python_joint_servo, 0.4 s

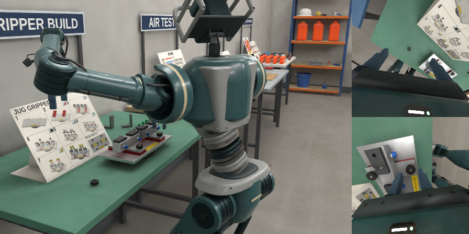R joints 67 33 -70 108 -106 102 138, 417 -112 112, -1 1 -100, -93 -38 1, 40. L joints 144 72 -123 106 -70 104 -103, 381 383 316, 0 0 -100, 71 -71 0, 110. Torso joints 388. Base. Camera -687 928 578, 67 -69 -27, -72 -69 0
right.servo_j([1.168, 0.581, -1.225, 1.891, -1.843, 1.775, 2.408])
right.gripper.move(0.040)
left.servo_j([2.507, 1.261, -2.147, 1.850, -1.228, 1.810, -1.804])
left.gripper.move(0.110)
torso.move(0.388)
base.move(0.000, 0.000, 0.000)

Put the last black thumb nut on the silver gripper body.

right.servo_j([1.350, 0.603, -1.304, 1.904, -1.686, 1.755, 1.997])
left.servo_j([2.504, 1.264, -2.149, 1.854, -1.231, 1.806, -1.803])
torso.move(0.390)
